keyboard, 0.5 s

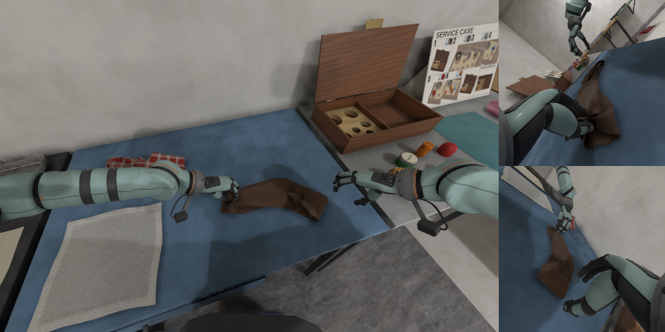R 244 415 247, -18 97 14, -77 -22 60, 45, tips 13 10 105, 18 68 105, 3 69 105. L -55 483 282, 29 95 10, -90 31 -32, 1, tips 13 -31 105, 18 -45 105, 3 -44 106. Base. Head 2 38. Camera 1284, -1 77 64, 100 1 0

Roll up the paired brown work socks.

R> a39 f63 w7 q2 j1 z2 L> x1
